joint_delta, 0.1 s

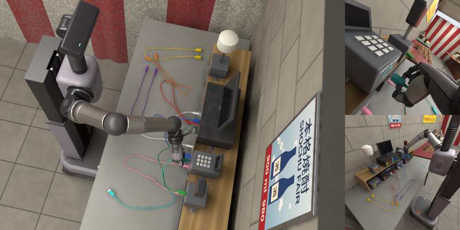R joints 131 21 27 94 86 70 -27, 579 -232 223, 35 -5 -94, 6 -100 8, 6, tips 16 25 91, 15 50 92, 5 38 52, -9 37 46. Torso joints 793. Base. Camera 524 -758 1816, -2 42 -91, 98 20 7

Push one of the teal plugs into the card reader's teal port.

R494498502488498495499494t500513493i503487492m500500500r500500500 B500500500
